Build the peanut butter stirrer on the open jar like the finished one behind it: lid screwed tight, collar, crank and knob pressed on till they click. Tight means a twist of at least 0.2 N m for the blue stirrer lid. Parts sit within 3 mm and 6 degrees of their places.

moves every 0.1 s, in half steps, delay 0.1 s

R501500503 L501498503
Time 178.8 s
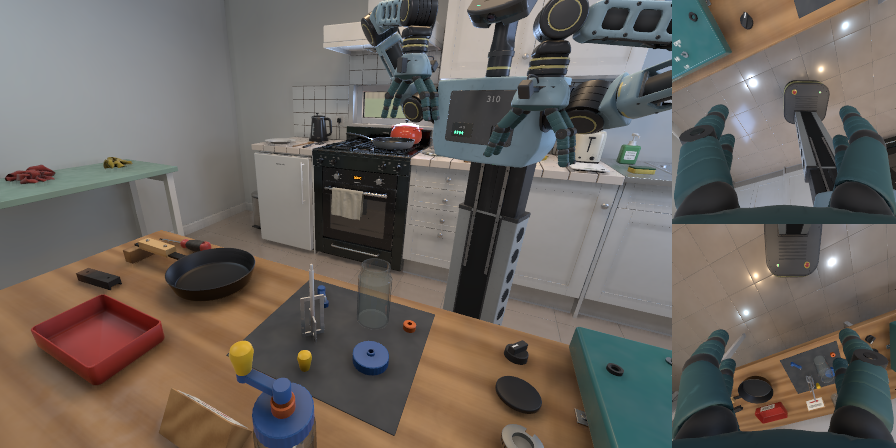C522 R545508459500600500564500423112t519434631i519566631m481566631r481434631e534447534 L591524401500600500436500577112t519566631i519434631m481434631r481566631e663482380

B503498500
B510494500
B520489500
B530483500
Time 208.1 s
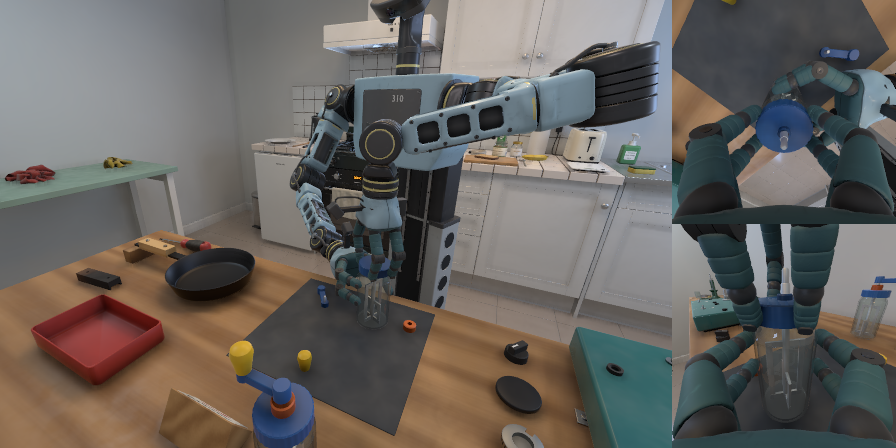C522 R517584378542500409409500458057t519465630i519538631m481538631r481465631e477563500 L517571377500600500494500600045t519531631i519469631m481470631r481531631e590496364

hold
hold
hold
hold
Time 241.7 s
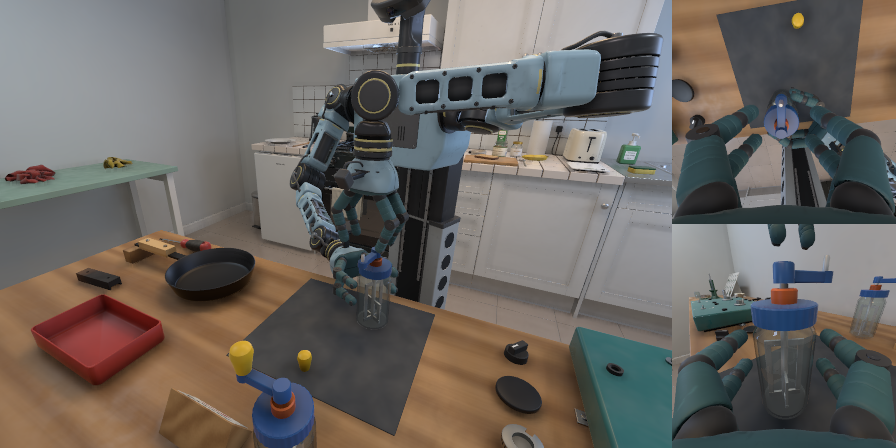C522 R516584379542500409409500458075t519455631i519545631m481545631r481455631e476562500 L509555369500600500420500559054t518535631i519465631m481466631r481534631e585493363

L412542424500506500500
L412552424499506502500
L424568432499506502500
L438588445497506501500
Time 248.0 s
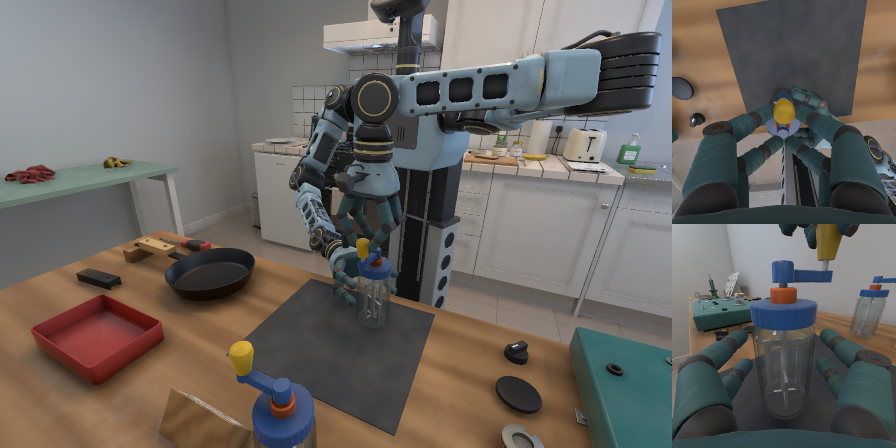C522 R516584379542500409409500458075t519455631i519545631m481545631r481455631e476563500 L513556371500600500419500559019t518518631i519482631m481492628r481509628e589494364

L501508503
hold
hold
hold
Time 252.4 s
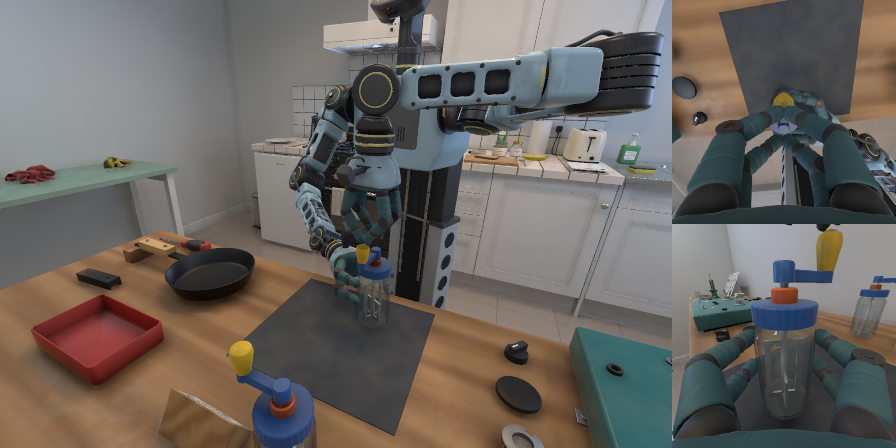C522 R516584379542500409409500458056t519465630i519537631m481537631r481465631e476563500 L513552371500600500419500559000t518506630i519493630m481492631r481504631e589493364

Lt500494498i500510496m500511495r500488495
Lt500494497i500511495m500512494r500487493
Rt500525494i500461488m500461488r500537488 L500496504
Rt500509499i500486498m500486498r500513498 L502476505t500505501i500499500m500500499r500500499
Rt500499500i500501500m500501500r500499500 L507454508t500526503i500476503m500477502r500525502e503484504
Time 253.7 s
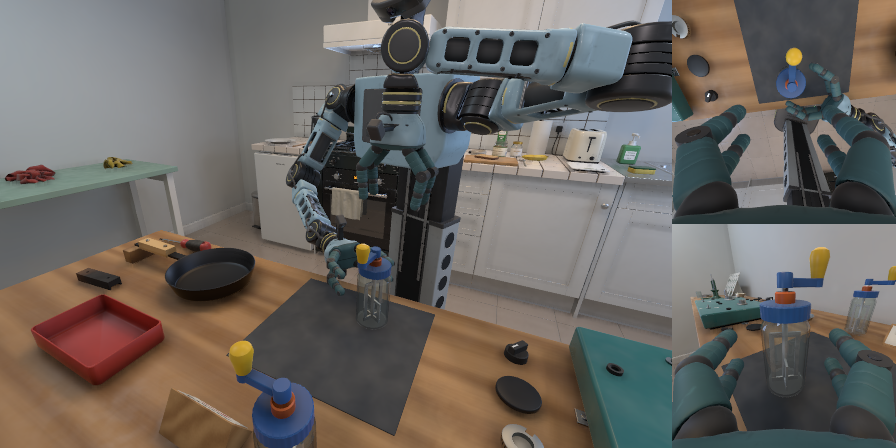C522 R511582390541501409409500459096t519443631i519556631m481556631r481444631e469562514 L524538380499600500419500559080t518548631i519452631m481452631r481548631e598491366

R468470580
R476474559
R485482535
hold
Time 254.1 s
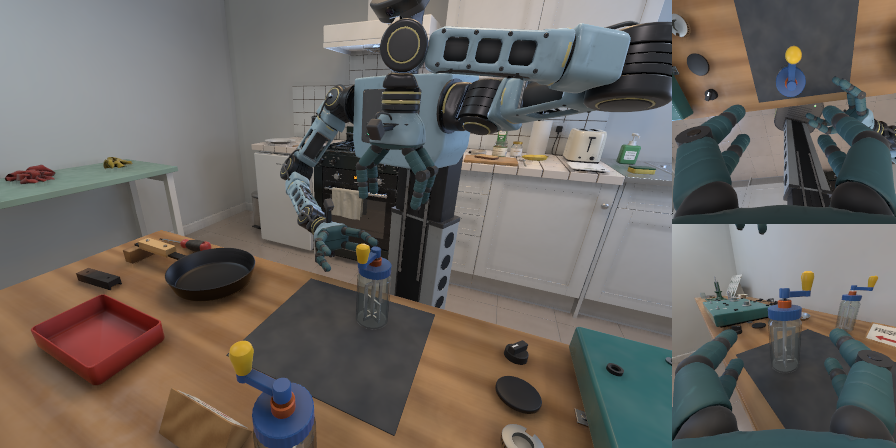C522 R506578402541501409409500459096t519444631i519556631m481556631r481444631e464559525 L524538380500600500419500559080t518548631i519452631m481452631r481548631e598491366

hold
hold
R501500503
hold
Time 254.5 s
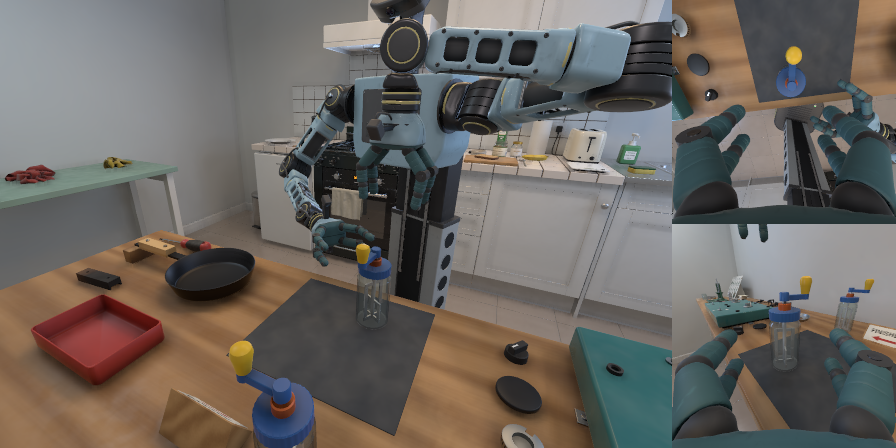C522 R505577403542500409409500458096t519444631i519556631m481556631r481444631e464559526 L524538380500600500419500559080t518548631i519452631m481452631r481548631e598491366

hold
hold
hold
hold
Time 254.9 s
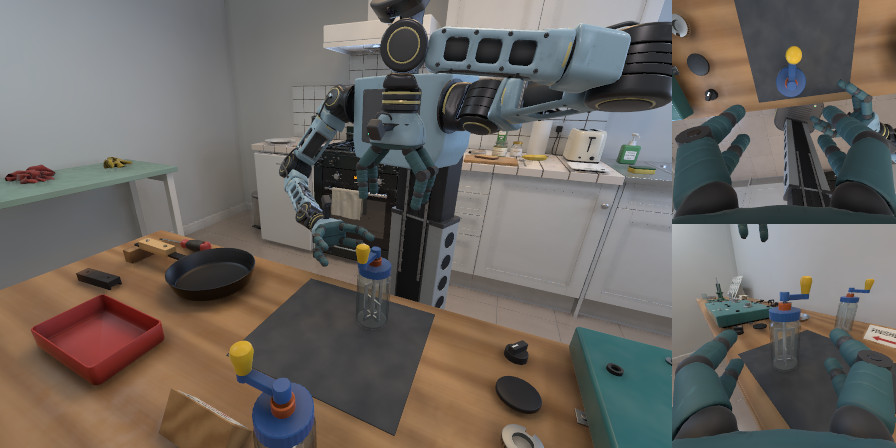C522 R505577403542500409409500458096t519444631i519556631m481556631r481444631e464559526 L524538380500600500419500559080t518548631i519452631m481452631r481548631e598491366

hold
hold
hold
hold
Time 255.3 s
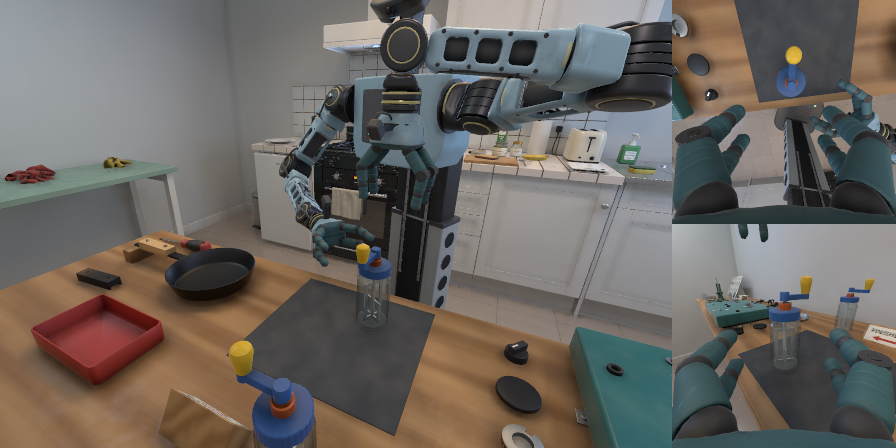C522 R505577403542500409409500458096t519444631i519556631m481556631r481444631e464559526 L524538380500600500419500559080t518548631i519452631m481452631r481548631e598491366

done
